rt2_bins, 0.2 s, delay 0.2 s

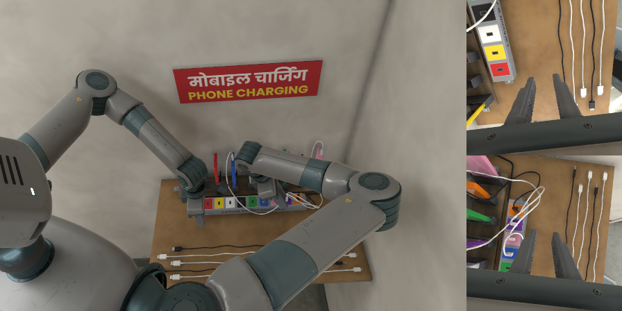R 590 -252 1024, 19 -34 -92, -91 -40 -4, 28. L 458 -14 980, 2 4 -100, -91 -42 -3, 32. Base. Camera -13 -384 1962, 59 29 -76, 38 -92 -6

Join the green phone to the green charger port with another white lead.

0 124 99 108 102 120 129 199 106 144 116 151 140 129 192 128 128 128
